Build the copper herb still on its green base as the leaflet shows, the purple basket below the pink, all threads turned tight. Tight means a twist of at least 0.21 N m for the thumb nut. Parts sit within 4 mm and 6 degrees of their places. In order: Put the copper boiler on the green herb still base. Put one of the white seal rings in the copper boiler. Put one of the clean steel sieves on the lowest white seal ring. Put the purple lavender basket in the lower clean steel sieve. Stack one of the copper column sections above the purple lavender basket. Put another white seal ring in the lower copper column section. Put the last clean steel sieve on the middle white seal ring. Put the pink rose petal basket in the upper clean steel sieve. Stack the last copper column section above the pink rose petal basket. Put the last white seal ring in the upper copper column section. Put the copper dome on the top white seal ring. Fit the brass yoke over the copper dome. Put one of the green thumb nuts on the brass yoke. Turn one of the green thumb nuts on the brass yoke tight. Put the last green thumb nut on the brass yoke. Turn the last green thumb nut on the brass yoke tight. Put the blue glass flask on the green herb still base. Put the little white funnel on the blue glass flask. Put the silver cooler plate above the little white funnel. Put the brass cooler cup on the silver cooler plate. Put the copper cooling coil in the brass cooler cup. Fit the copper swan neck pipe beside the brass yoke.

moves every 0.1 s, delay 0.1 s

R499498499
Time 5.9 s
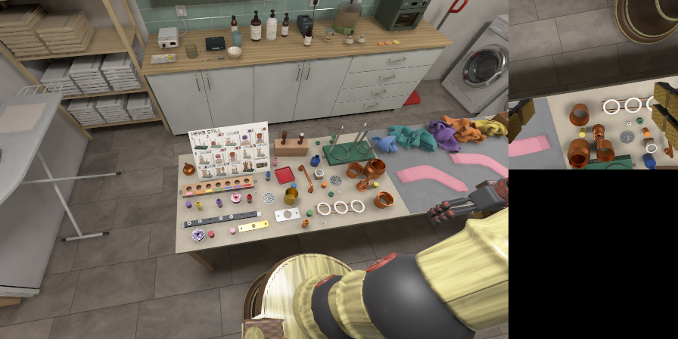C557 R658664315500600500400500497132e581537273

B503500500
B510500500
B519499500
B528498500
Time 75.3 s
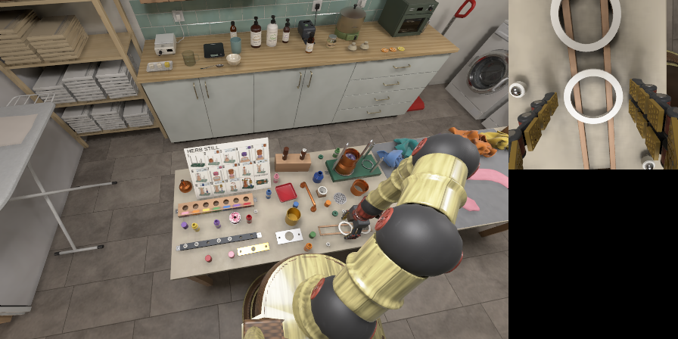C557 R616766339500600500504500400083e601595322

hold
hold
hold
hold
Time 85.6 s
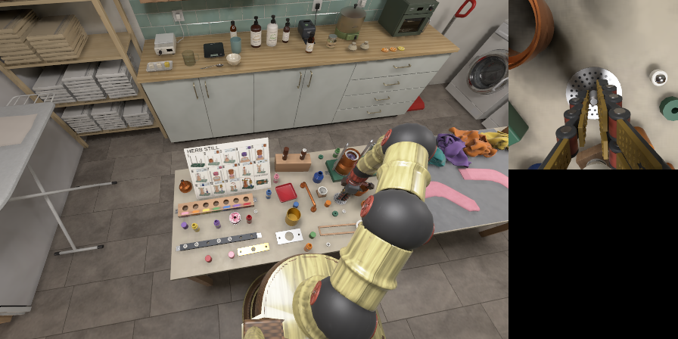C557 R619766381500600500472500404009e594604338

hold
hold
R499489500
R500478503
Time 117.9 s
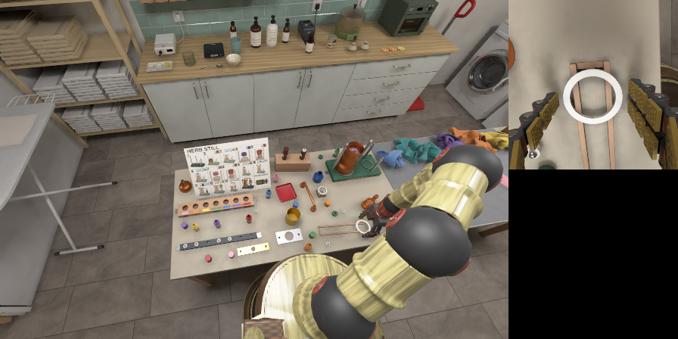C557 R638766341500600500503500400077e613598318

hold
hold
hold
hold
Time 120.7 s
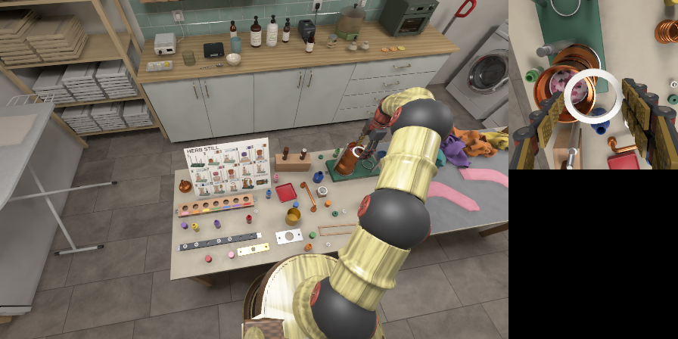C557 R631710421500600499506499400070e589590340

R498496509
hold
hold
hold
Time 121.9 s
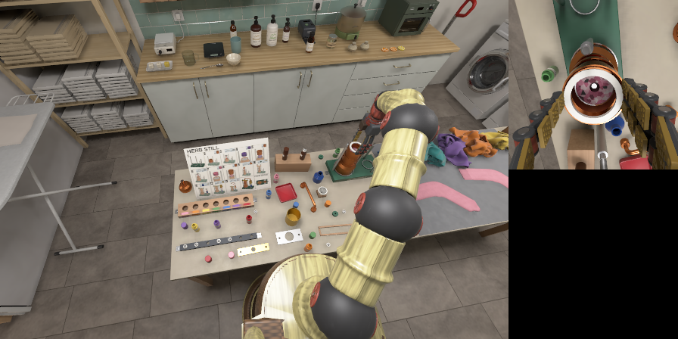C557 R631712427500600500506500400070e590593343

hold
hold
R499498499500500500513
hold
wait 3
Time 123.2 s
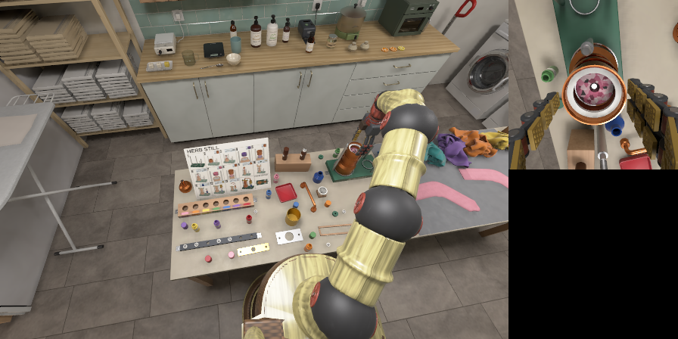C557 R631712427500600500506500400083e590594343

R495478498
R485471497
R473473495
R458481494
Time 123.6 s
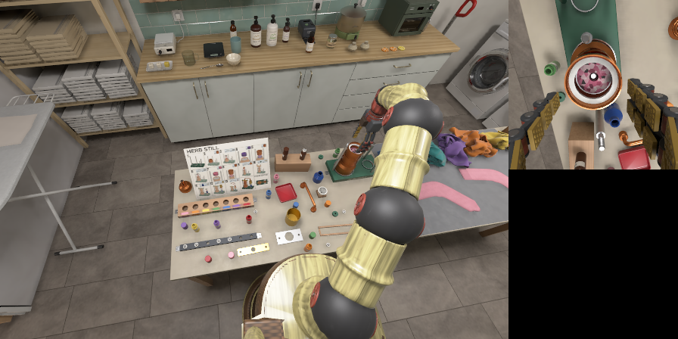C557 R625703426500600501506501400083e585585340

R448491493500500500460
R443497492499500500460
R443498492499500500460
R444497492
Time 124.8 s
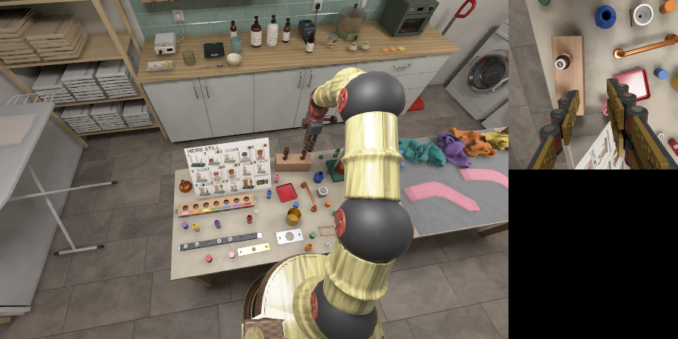C557 R557701418501600500505500400034e551567334

R445498491
R444498492
R444498492
R444498492
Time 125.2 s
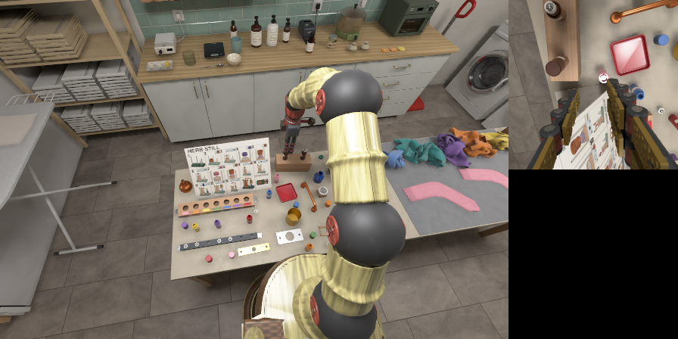C557 R534701415501600500505500400034e540566333

R445498492
R445497492
R446497492
R445498492500501501500
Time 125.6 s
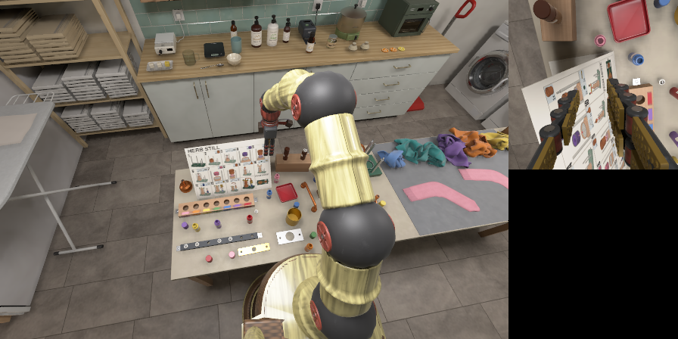C557 R511700413501600500505500400034e529566331

R445498492
R445498492
R446498492
R446498492
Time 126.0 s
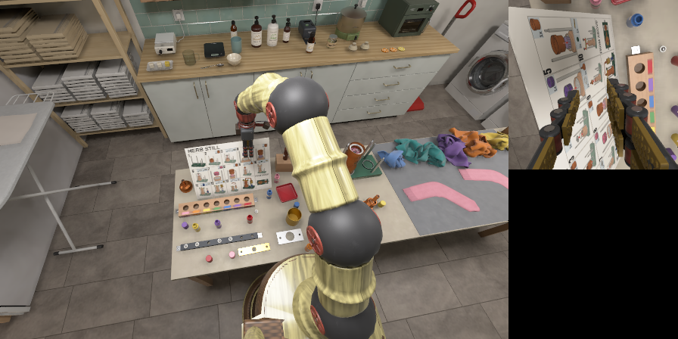C557 R488700410501600500504500400034e517568330

R445497493
R445498492
R445498492
R445498492
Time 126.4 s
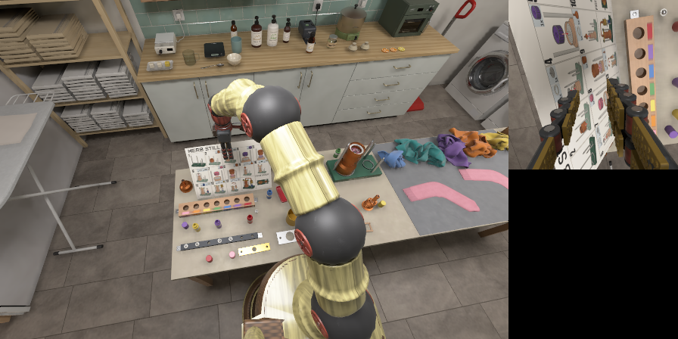C557 R464700407501600500504500400034e506573329

R445497492
R446497492
R446498492
R446498492
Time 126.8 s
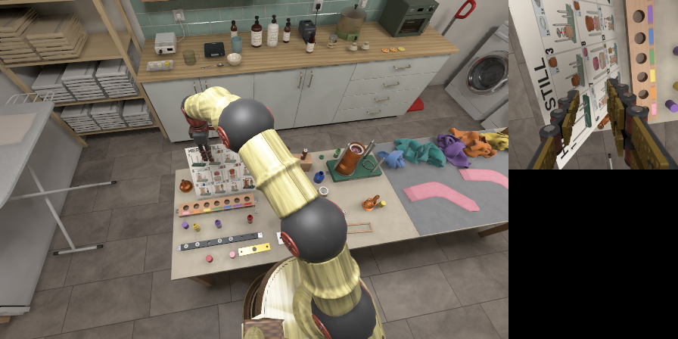C557 R441700405501600500504500400034e494579328

R445498491500501501500
R445498492
R446500492
R451510492501500501500
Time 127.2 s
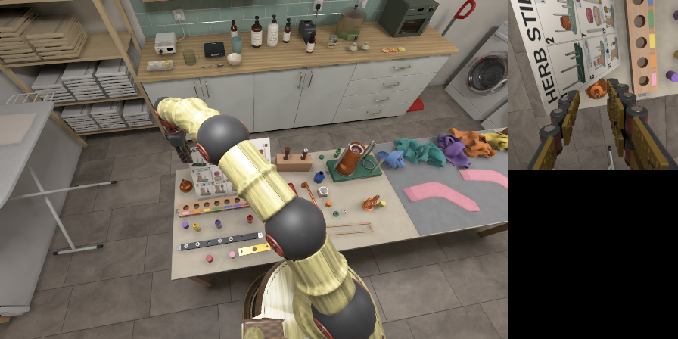C557 R418700402501600499503499400034e482590328

R458521493
R472535495
R484543497
R496551498
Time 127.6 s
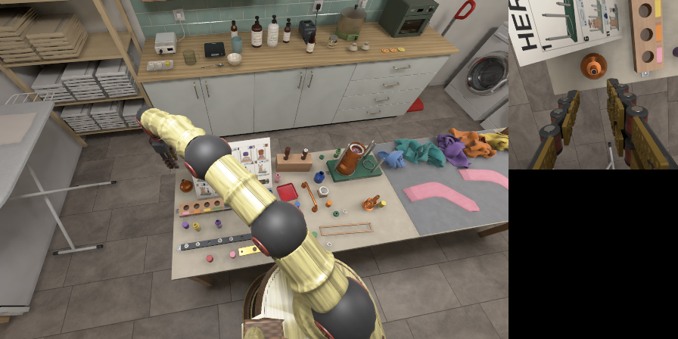C557 R405713400501600500503500400034e474607329

R501553498
R503553499
R502550498
R502539498
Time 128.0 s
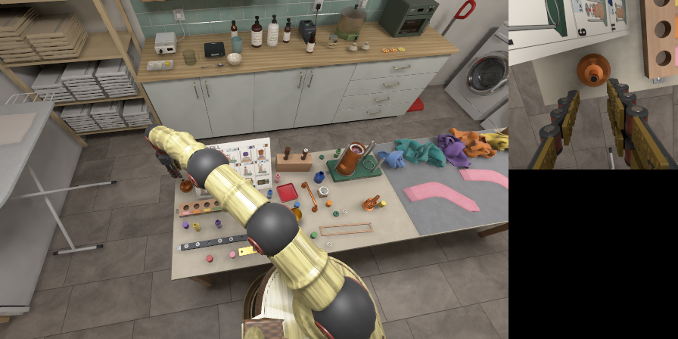C557 R404735400501600500503500400034e471622331

R502525498
R503510499
hold
hold
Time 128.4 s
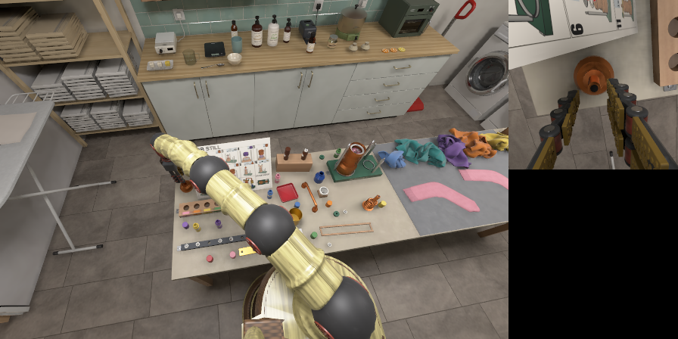C557 R404742400500600500503500400034e471627331

hold
hold
R501498499
R502501498
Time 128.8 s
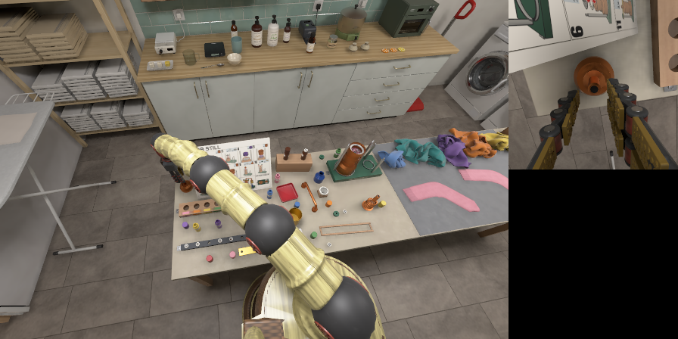C557 R404742400500600500503500400034e471628331

R503507498
R504513497
R503514498
R502513498
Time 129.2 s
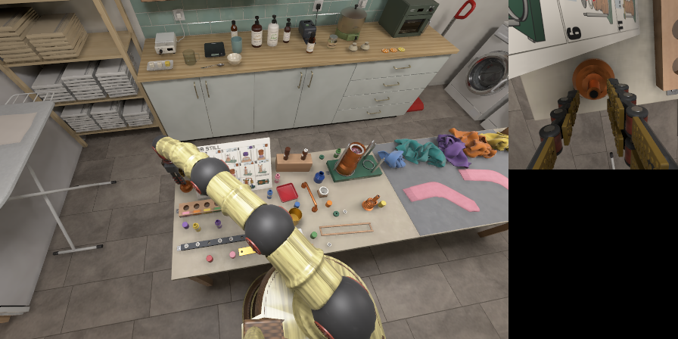C557 R404748400500600500503500400034e471631332

R502514498
R501512498
R501509498
R502505498
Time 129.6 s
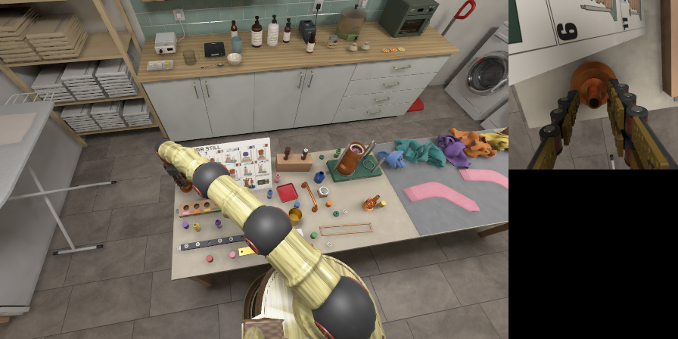C557 R404754400500600500503500400034e471637332

hold
hold
hold
R502497498500500500466
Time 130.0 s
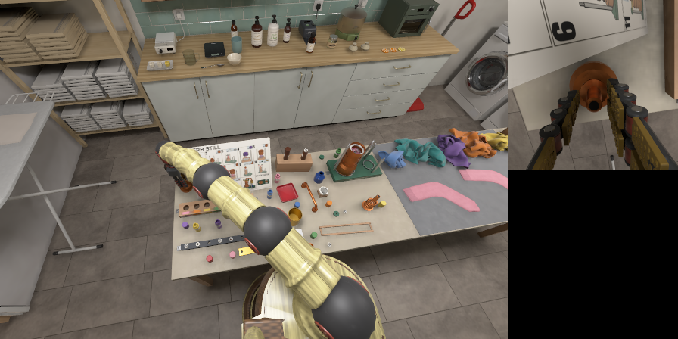C557 R404754400500600500503500400034e471638332

hold
hold
hold
hold
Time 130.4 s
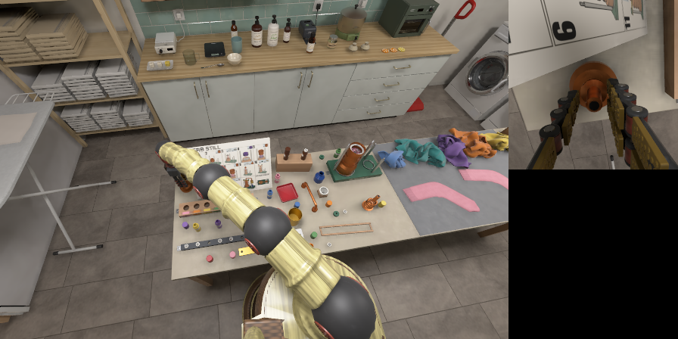C557 R404755400500600500503500400031e471638332

hold
hold
hold
hold
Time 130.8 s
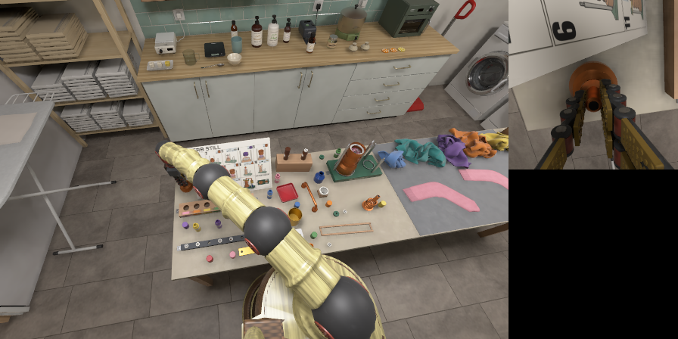C557 R404754400500600500503500400017e471638332

hold
hold
hold
hold
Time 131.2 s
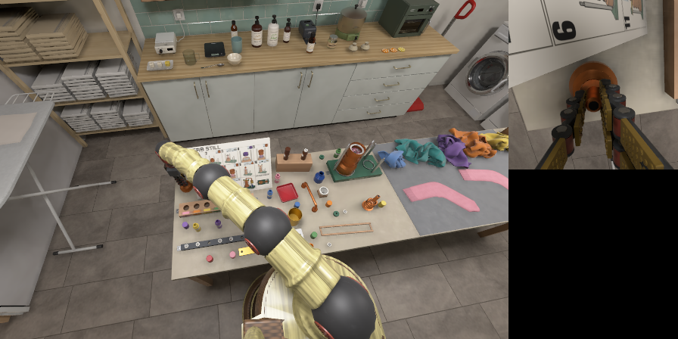C557 R404754400500600500503500400016e471638332

hold
R502487498
R502475498
R501457499
R502446498
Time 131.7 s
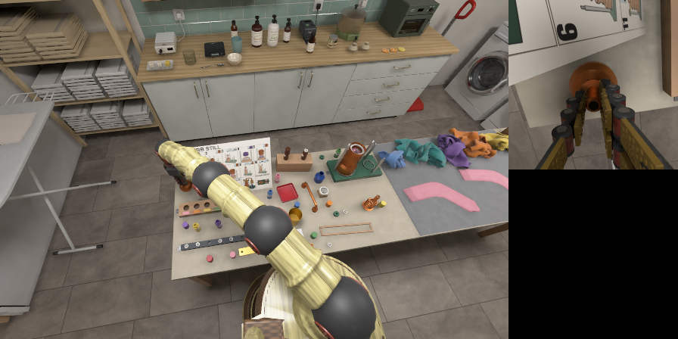C557 R405749400500600500503500400016e472629331

R501439498
R501438498
R501439499
R502438499
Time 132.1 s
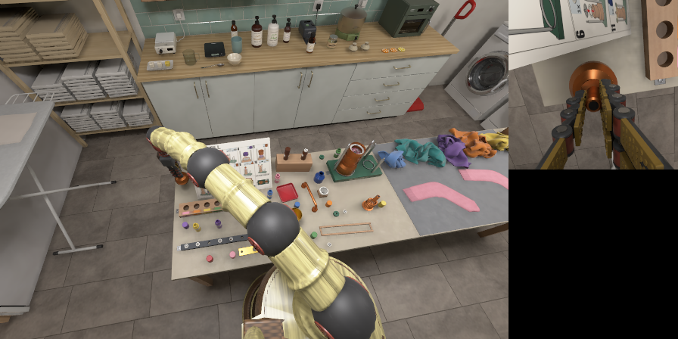C557 R404725400500600501503501400016e473611329

R503439500
R508442500
R521451501
R535461502
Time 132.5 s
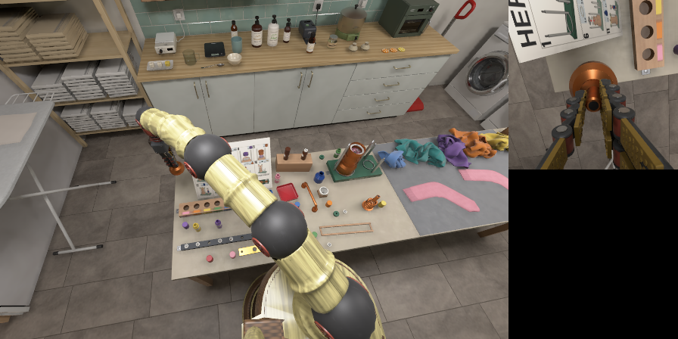C557 R406702400500600501503501400016e478596327

R548475504
R555485506
R559493506
R558494506
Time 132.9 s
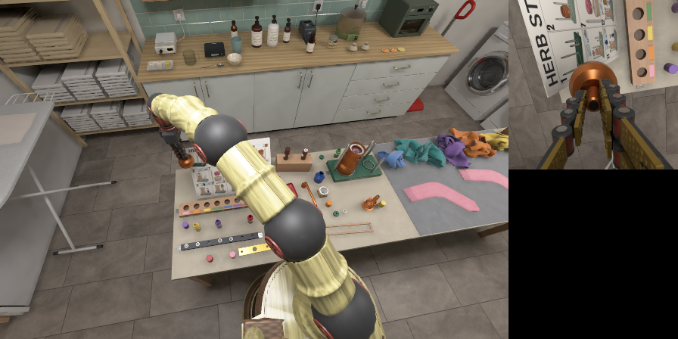C557 R426694402499600500503500400016e489581327

R558494505500499499500
R558494505
R559494505
R560494506
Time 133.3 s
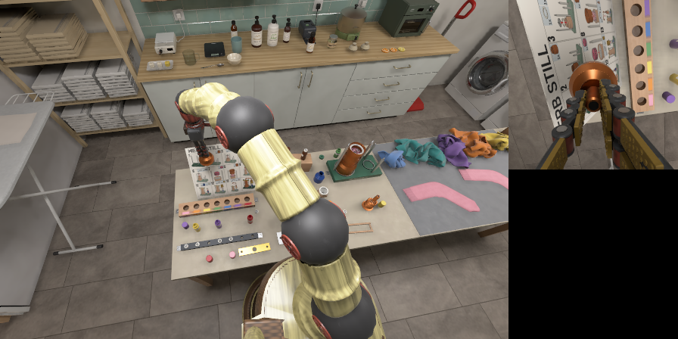C557 R449693405500600501504501400016e502571326

R560494506
R559494506
R558494506
R558494506
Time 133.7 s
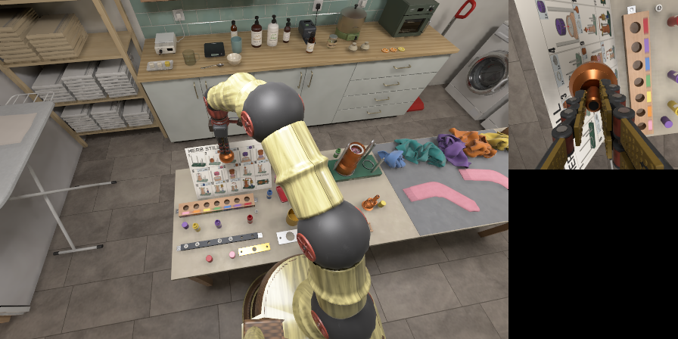C557 R473691408500600501504501400016e514565326

R559494506
R559495505
R559494505
R559494505500499500500
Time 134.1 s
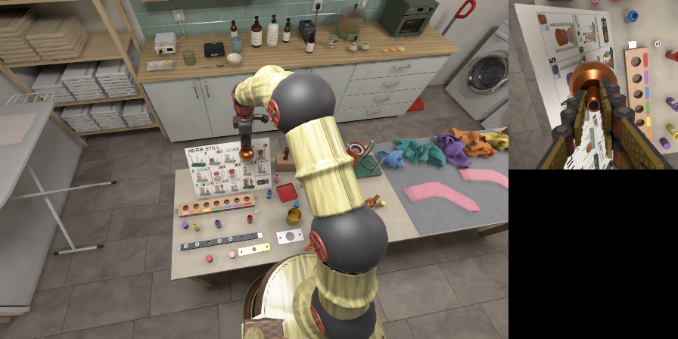C557 R497690410500600500504500400016e525562326

R559494506
R559495506
R559495506500500499500
R558495506
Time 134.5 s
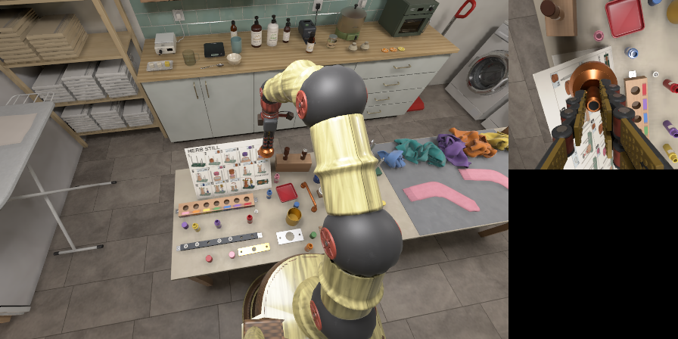C557 R521689413499600500505500400016e536560327

R558495506
R559494506
R559494506
R559494506
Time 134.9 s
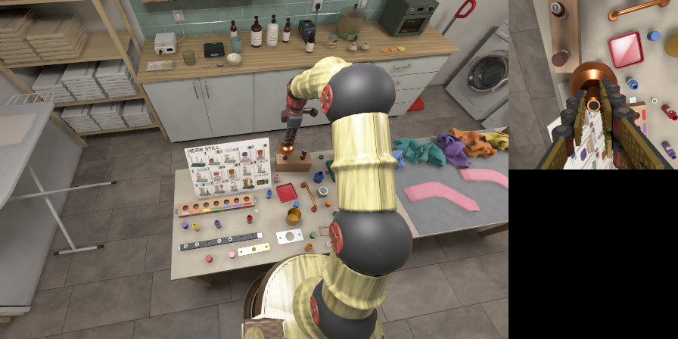C557 R545687416500600500505500400016e547560328

R559495506
R559495506
R558495506
R558495505500499499500
